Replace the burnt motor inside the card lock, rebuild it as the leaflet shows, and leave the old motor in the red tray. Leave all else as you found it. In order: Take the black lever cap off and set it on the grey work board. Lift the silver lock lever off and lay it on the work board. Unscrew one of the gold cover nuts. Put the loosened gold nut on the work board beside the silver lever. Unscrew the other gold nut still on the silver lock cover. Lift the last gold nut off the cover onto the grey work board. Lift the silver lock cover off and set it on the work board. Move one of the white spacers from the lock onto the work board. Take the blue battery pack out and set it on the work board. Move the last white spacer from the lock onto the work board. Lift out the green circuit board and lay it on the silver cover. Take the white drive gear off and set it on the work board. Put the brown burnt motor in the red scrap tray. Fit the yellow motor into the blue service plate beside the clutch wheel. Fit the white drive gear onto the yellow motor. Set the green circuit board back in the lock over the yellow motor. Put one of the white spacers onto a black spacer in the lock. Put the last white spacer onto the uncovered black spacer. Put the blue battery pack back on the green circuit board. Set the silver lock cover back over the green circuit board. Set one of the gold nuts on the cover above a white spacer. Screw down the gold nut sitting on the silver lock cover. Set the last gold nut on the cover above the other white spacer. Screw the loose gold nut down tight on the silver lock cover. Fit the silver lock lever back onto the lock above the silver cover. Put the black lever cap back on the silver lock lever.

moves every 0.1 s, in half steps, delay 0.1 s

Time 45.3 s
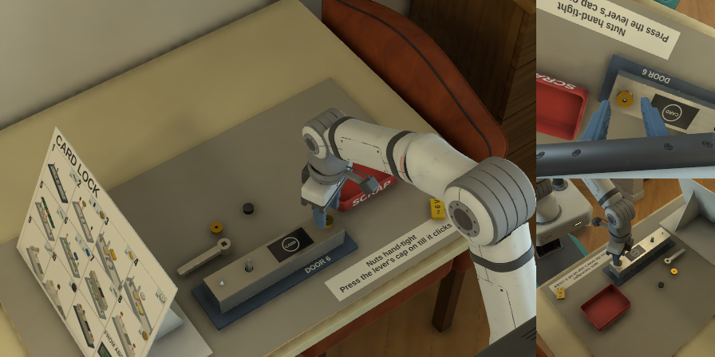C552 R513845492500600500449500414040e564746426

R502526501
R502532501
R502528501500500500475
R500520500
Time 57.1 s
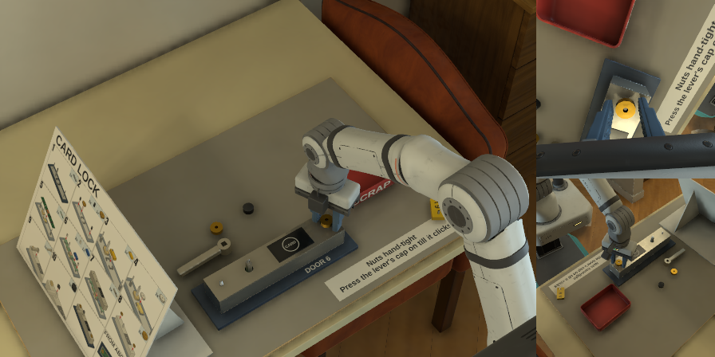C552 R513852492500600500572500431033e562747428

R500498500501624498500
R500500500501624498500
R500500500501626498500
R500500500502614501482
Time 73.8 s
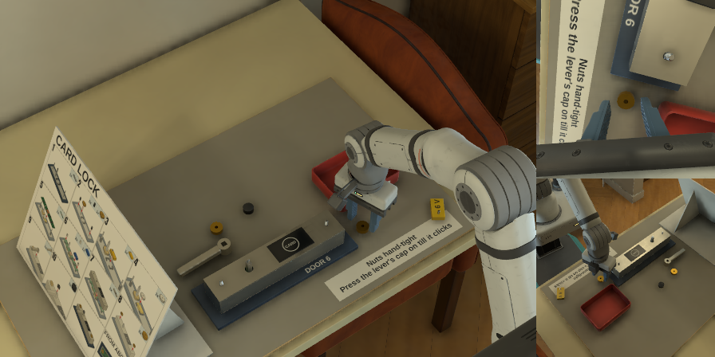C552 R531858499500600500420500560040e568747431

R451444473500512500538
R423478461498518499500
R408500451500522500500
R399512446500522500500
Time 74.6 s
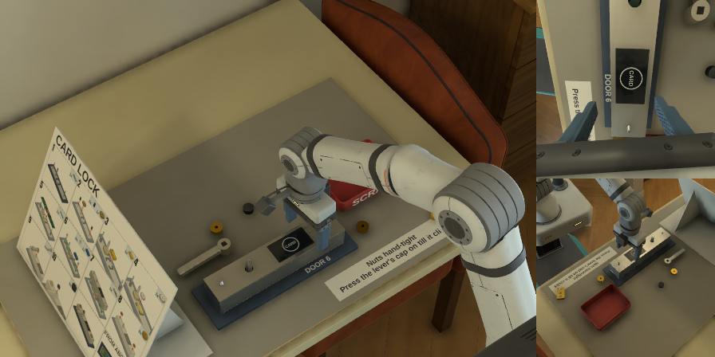C552 R501848482501600500437500578078e558747423

R447508471499512502500
R473502487
R490500496500502500500
hold
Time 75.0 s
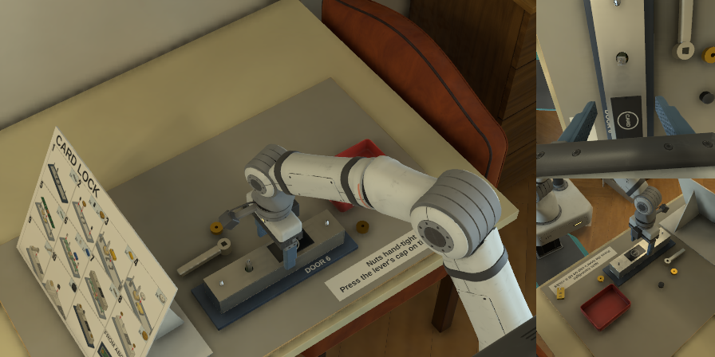C552 R488850476500600500445500583078e552749423

hold
R500508500
R500518500
R500532500
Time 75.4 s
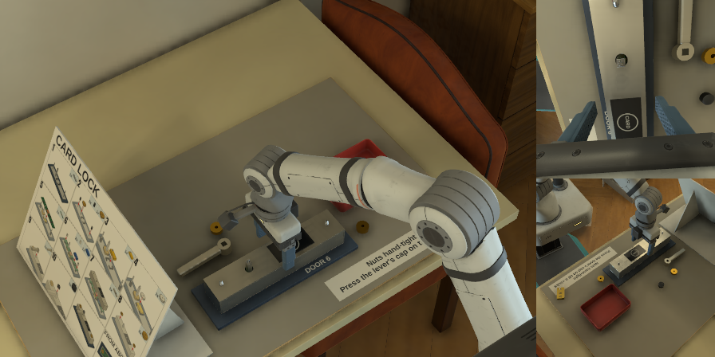C552 R488851476500600500445500583078e551749423

R500538500
R501532498
R501520498502500501472
R500510500
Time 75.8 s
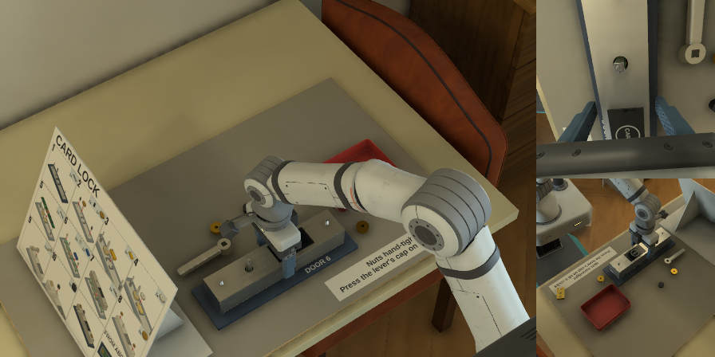C552 R488858476500600500445500583078e550751425

R500506500
hold
hold
hold
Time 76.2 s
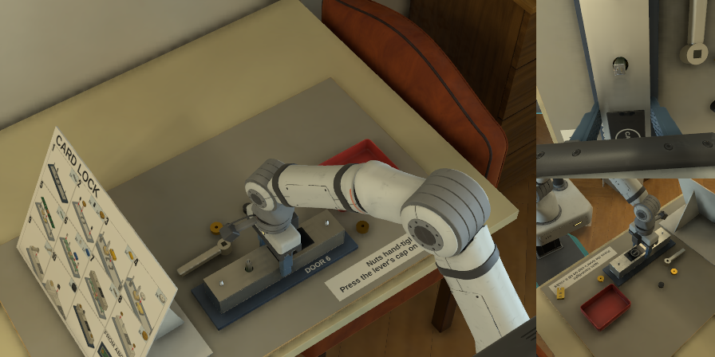C552 R488859476500600501445499583058e549751425

R500500500500500500491
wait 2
R500488500
R500474500
R500450500
R500432500
R500424500
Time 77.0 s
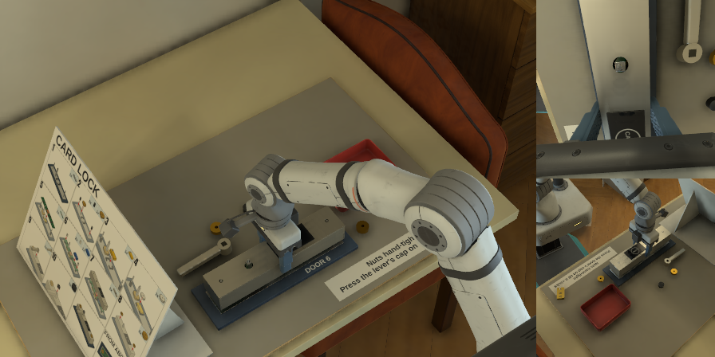C552 R488854476500600500445500583058e551750423

R501426498
R501424498
R505426496
R521454485
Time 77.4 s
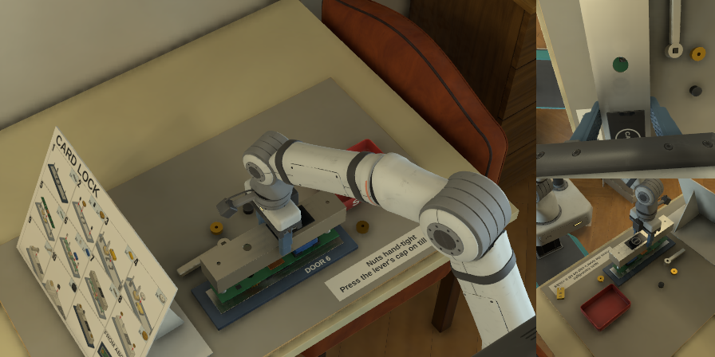C552 R488837476500600501445499583058e557746419

R540492474
R557536463
R563566457
R563586457
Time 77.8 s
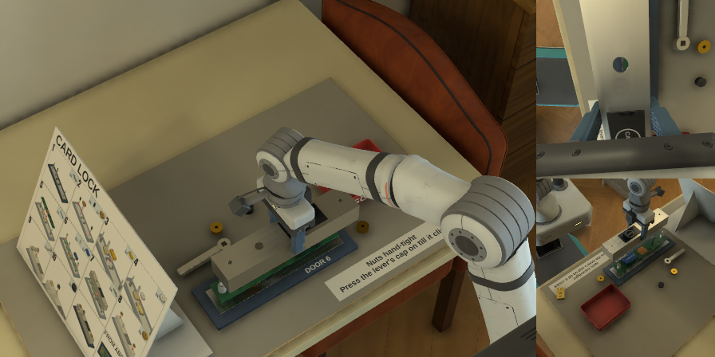C552 R497838470500600501445499583058e563742414

R559588459
R549586467
R537576476
R520554487
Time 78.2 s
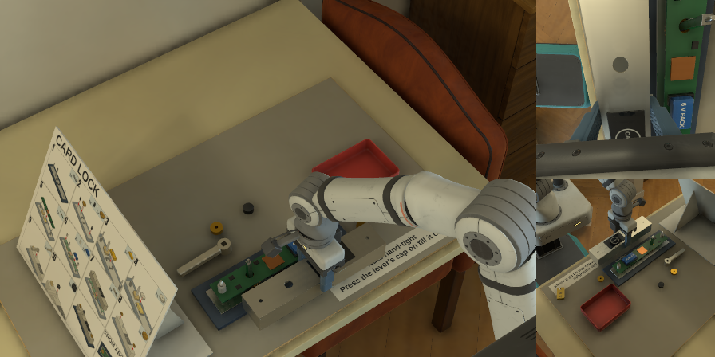C552 R509857462500600501445499583058e564742413

R508528495
R503508499
hold
hold
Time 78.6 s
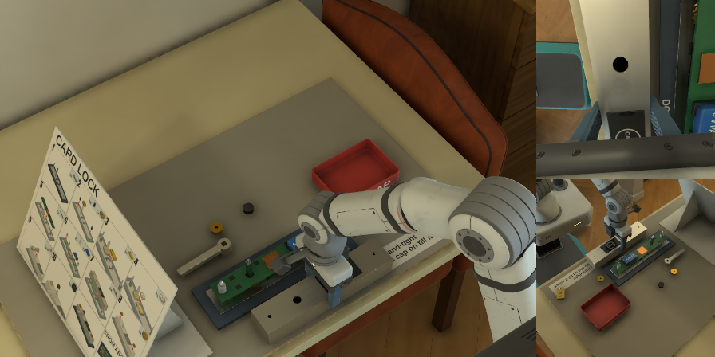C552 R510862461500600501445499583058e563742414

R500502500500500500520
R500500500
hold
hold
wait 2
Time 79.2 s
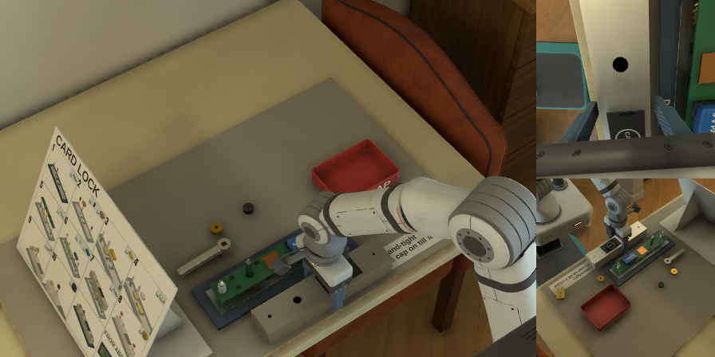C552 R510862461500600501445499583078e563742414

hold
hold
R500482500
R500460500
R502432501
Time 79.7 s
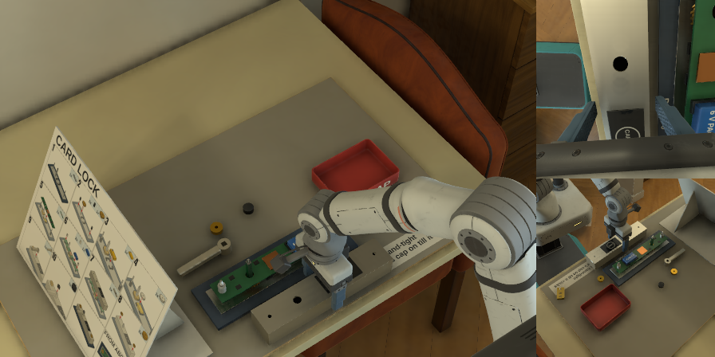C552 R510858461500600501445499583078e565741413

R501418506500500500460
R503428528500500500460
R505454553498500499460
R505486581498500499465
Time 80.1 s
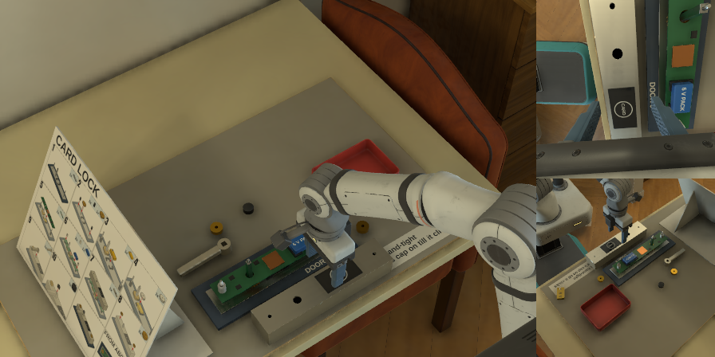C552 R511844466500600500445500583058e570740410

R507506597
R510518601
R508524592
R507526568
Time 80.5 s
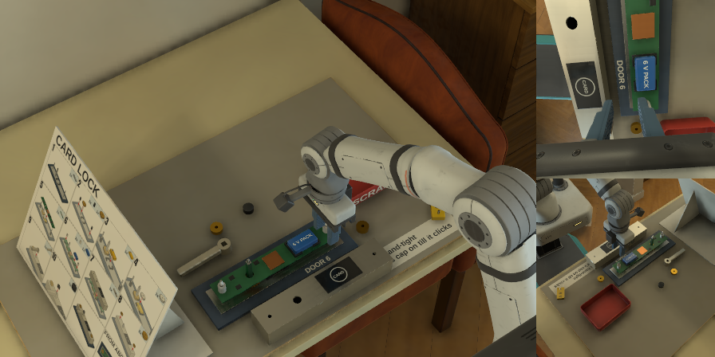C552 R513847486500600500445500583032e564745423

R504524543
R502512520
hold
hold
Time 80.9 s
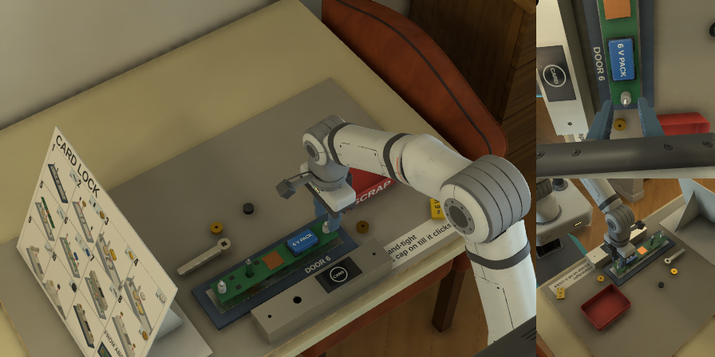C552 R513850492500600500445500583032e562747427

hold
hold
R498514499
R498526499
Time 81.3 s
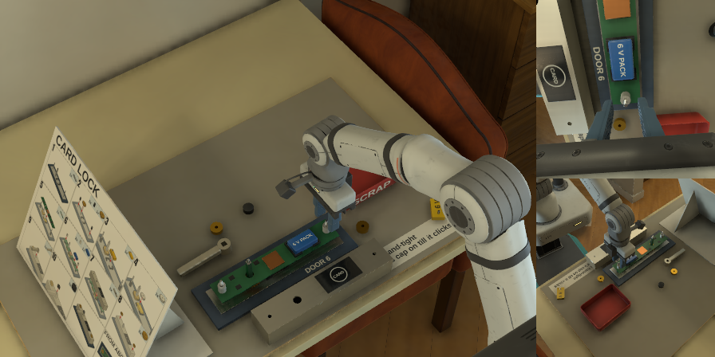C552 R513850492500600500445500583032e562747427

R498532499
R500528500499500502476
R501520498
R500510500
